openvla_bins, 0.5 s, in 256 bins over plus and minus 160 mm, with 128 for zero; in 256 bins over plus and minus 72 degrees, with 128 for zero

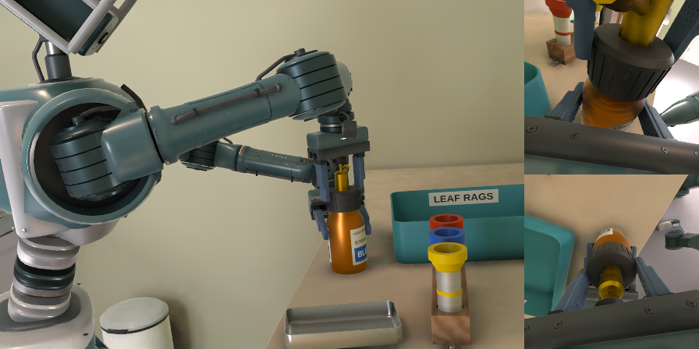R 155 32 1193, 11 97 21, -92 18 -35, 65. L 164 109 1206, 11 53 -84, -99 11 -6, 72. Base. Camera 1280, -11 -97 -21

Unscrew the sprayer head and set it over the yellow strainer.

127 128 128 118 35 107 129 128 128 128 128 128 128 145 128 128 128
